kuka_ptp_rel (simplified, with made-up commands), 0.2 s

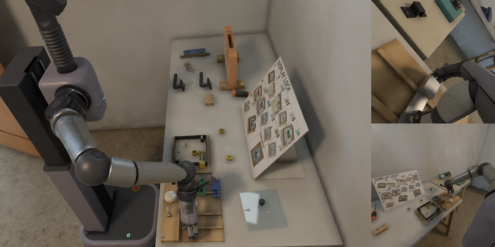R joints 107 60 40 97 65 76 -46, 459 -384 827, 0 4 -100, 1 -100 -4, 61, tips 13 4 105, 20 77 105, 5 78 105, -9 34 50. Torso joints 779. Base. Camera 525 -853 1778, -8 71 -70, 100 2 -9

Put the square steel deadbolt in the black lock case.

PTP_REL {A1 1.65, A2 0.76, A3 0.09, A4 0.97, A5 0.30, A6 1.32, A7 -0.78}
GRIP(46.2)
